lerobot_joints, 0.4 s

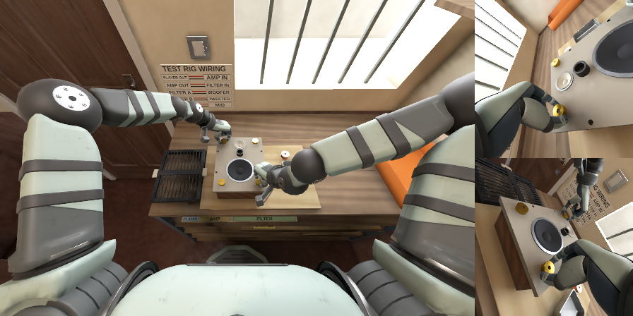R joints 130 25 51 143 46 29 -7, 380 -79 125, 0 1 -100, 91 42 0, 10, tips 14 24 104, 13 57 105, 6 37 55, -8 34 50. L joints 121 16 32 86 4 -22 -64, 573 57 125, -1 1 -100, -48 88 1, 11, tips 12 -23 105, 13 -55 106, 6 -37 54, -9 -34 49. Torso joints 753. Base. Head 0 55. Camera 127 0 635, 57 0 -82, 0 -100 0
{"right_j1.pos": 130.0, "right_j2.pos": 24.9, "right_j3.pos": 50.9, "right_j4.pos": 143.0, "right_j5.pos": 45.8, "right_j6.pos": 29.4, "right_j7.pos": -7.3, "right_grip.pos": 12, "right_thumb_x.pos": 13.7, "right_thumb_y.pos": 24.2, "right_thumb_z.pos": 104.1, "right_index_x.pos": 12.7, "right_index_y.pos": 56.7, "right_index_z.pos": 105.1, "right_middle_x.pos": 5.8, "right_middle_y.pos": 37.0, "right_middle_z.pos": 55.5, "right_ring_x.pos": -8.4, "right_ring_y.pos": 34.0, "right_ring_z.pos": 50.0, "left_j1.pos": 120.7, "left_j2.pos": 15.6, "left_j3.pos": 32.1, "left_j4.pos": 85.6, "left_j5.pos": 3.7, "left_j6.pos": -21.7, "left_j7.pos": -64.2, "left_grip.pos": 13, "left_thumb_x.pos": 12.3, "left_thumb_y.pos": -22.6, "left_thumb_z.pos": 104.5, "left_index_x.pos": 12.5, "left_index_y.pos": -55.0, "left_index_z.pos": 105.9, "left_middle_x.pos": 5.7, "left_middle_y.pos": -36.5, "left_middle_z.pos": 54.3, "left_ring_x.pos": -8.6, "left_ring_y.pos": -34.4, "left_ring_z.pos": 49.0, "t1.pos": 753.0, "forward.pos": 0.0, "left.pos": 0.0, "turn_left.pos": 0.0, "pan.pos": 0.1, "tilt.pos": 55.0}

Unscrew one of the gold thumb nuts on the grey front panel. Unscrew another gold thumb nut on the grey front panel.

{"right_j1.pos": 123.9, "right_j2.pos": 44.3, "right_j3.pos": 50.6, "right_j4.pos": 134.8, "right_j5.pos": 29.5, "right_j6.pos": 7.5, "right_j7.pos": -67.7, "right_grip.pos": 0, "right_thumb_x.pos": 13.2, "right_thumb_y.pos": 37.3, "right_thumb_z.pos": 100.1, "right_index_x.pos": 14.7, "right_index_y.pos": 42.7, "right_index_z.pos": 101.1, "right_middle_x.pos": 5.8, "right_middle_y.pos": 38.0, "right_middle_z.pos": 52.6, "right_ring_x.pos": -8.4, "right_ring_y.pos": 35.0, "right_ring_z.pos": 48.0, "left_j1.pos": 124.2, "left_j2.pos": 12.3, "left_j3.pos": 37.8, "left_j4.pos": 96.0, "left_j5.pos": 24.1, "left_j6.pos": 2.1, "left_j7.pos": -29.9, "left_grip.pos": 0, "left_thumb_x.pos": 14.4, "left_thumb_y.pos": -34.9, "left_thumb_z.pos": 101.2, "left_index_x.pos": 14.7, "left_index_y.pos": -39.8, "left_index_z.pos": 100.7, "left_middle_x.pos": 5.7, "left_middle_y.pos": -37.5, "left_middle_z.pos": 53.2, "left_ring_x.pos": -8.6, "left_ring_y.pos": -35.8, "left_ring_z.pos": 47.0, "t1.pos": 752.8, "forward.pos": 0.0, "left.pos": 0.0, "turn_left.pos": 0.0, "pan.pos": 0.1, "tilt.pos": 55.0}
